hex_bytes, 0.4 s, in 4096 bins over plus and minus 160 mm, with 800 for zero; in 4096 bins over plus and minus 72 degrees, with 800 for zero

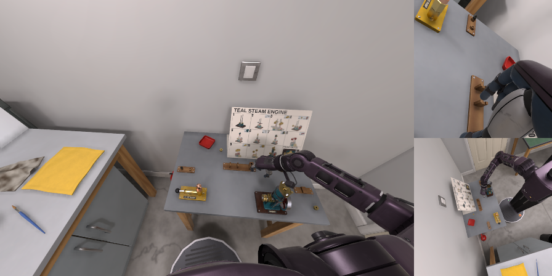R 234 572 298, 4 100 7, -87 0 49, 30, tips 13 9 104, 13 68 106, 5 37 62, -8 34 55, -18 33 50. Base. Camera 711, 0 75 66, 100 0 0

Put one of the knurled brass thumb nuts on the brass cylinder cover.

695BA198282978E8D2C2380182B8018007FC802800800800800800800800800800800800800
